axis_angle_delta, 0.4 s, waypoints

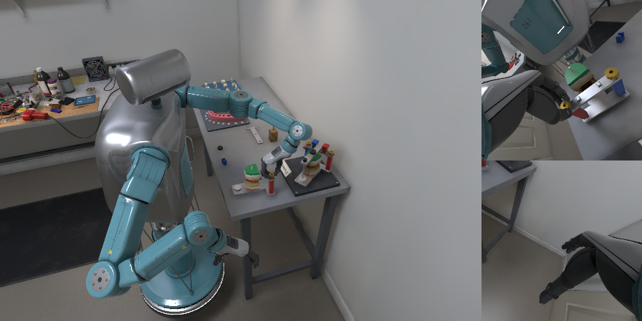R 317 -395 112, -9 0 -100, 100 0 -9, 96, tips 15 -12 123, 21 106 124, 4 106 125. L 480 -12 118, 0 0 -100, 97 24 0, 13, tips 14 -31 124, 24 -59 125, 6 -60 125. Base. Camera 343 -911 963, 1 76 -65, 100 -5 -4

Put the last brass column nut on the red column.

right position: 0.0 0.0 0.0
left position: 0.1 -0.1 0.2; rotation: -0.14 -0.72 0.68 0.1; gripper: 1.7; thumb: 0.0 0.2 -0.1; index: 0.0 -0.1 0.0; middle: 0.0 -0.1 0.0
base: 0.0 0.0 0.0
